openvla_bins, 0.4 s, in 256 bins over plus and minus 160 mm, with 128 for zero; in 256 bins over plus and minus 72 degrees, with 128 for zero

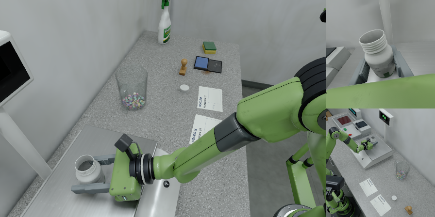R -187 150 429, -98 14 12, -2 -72 69, 50. Camera 566, 5 -70 -71

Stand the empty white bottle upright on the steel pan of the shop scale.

128 130 130 127 128 128 99
